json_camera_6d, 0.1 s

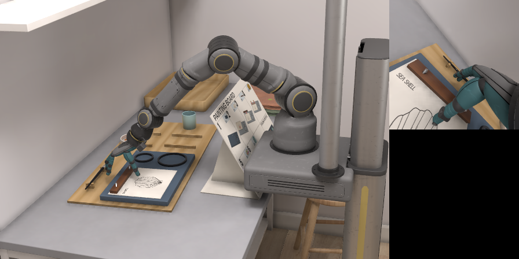R -231 138 1852, 6 92 39, -97 -4 24, 81, tips 13 -10 103, 20 89 105, 6 89 105. Base. Camera 885, -4 -92 -38
{"arm": {"position": [-0.231, 0.138, 1.852], "rotation": [-0.234, 0.393, -0.889, -0.971, -0.042, 0.237], "gripper": 0.081, "thumb": [0.013, -0.010, 0.103], "index": [0.020, 0.089, 0.105], "middle": [0.006, 0.089, 0.105]}, "base": [0.000, 0.000, 0.000]}

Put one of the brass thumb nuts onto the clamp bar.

{"arm": {"position": [-0.237, 0.105, 1.875], "rotation": [-0.276, 0.391, -0.878, -0.960, -0.058, 0.276], "gripper": 0.080, "thumb": [0.013, -0.011, 0.103], "index": [0.020, 0.089, 0.104], "middle": [0.005, 0.090, 0.105]}, "base": [0.000, 0.000, 0.000]}
